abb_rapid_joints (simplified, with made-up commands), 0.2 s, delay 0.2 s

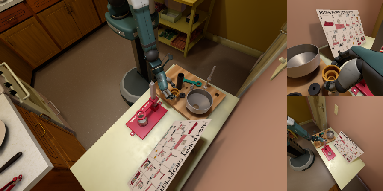R joints -76 49 111 -32 54, 172 606 111, -37 51 -77, 81 59 0, 45, tips 14 16 124, 24 76 125, 7 76 126. Torso joints 668. Base. Camera 518 873 788, -26 -46 -85, -76 64 -11
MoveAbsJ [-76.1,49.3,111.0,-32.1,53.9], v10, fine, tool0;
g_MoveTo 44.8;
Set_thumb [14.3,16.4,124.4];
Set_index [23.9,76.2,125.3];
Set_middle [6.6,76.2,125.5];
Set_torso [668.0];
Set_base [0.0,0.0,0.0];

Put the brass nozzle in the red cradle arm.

MoveAbsJ [-75.1,43.0,101.9,-14.8,52.9], v400, fine, tool0;
g_MoveTo 29.9;
Set_thumb [17.0,37.2,120.4];
Set_index [22.8,66.0,123.5];
Set_middle [6.4,66.2,122.6];
Set_base [-0.1,0.0,0.0];
